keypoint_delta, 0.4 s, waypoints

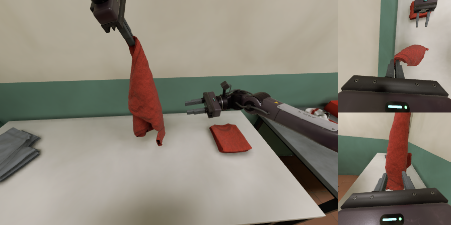R 85 337 444, -98 17 -2, -5 -17 98, 40. L -121 78 459, 23 84 50, 5 50 -86, 3. Base. Head 3 39. Camera 659, 0 63 77, 100 0 0

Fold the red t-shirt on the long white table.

R500500500 L500500500500497504501502496 B500500500 E499501
